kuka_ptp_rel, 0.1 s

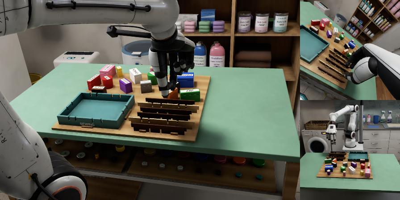R joints 35 -22 125 13 56 -63, 455 -157 162, 2 0 -100, 100 0 2, 22, tips 21 44 177, 34 88 178, 9 88 178, -14 57 94, -30 55 85. Torso joints 412. Base. Camera -332 -343 559, 84 26 -47, 25 -97 -8

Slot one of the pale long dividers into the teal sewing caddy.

PTP_REL {A1 -1.19, A2 -0.30, A3 2.51, A4 2.46, A5 -3.63, A6 0.21}
